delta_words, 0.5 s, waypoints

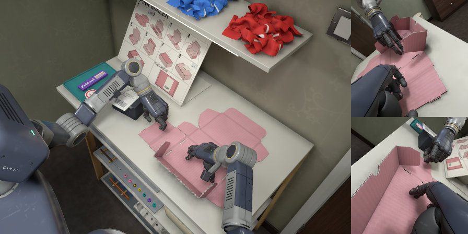R 126 910 555, -1 100 3, -64 -3 77, 96, tips 15 -10 123, 23 106 124, 6 107 125, -10 40 66, -22 39 60. L -37 913 739, 9 99 -9, -71 13 69, 29, tips 16 -16 107, 16 -77 107, 6 -43 74, -10 -40 66, -21 -39 60. Base. Camera 925, 3 76 65, 100 -4 0

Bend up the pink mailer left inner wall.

R right 2 down 15 near 2 tipnear 2 tipright 1 close 10t500505501m498488503r500500500l500500500 L right 4 down 16 near 4 tipaway 2 tipleft 1 close 1t500500500i500500500m500500500l499500499 B500500500
